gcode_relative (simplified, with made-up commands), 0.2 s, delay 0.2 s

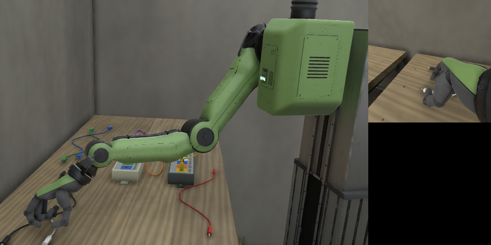R 689 42 37, 12 50 -86, 97 -26 -2, 14, tips 17 27 107, 17 67 108, 6 44 75, -10 40 66. Base. Camera 562 884 543, -23 -94 -27, -97 22 4

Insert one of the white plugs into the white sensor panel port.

G91 G1 X0.5 Y0.1 Z-11.2 A-0.1 B-1.2 C0.0 S14.1
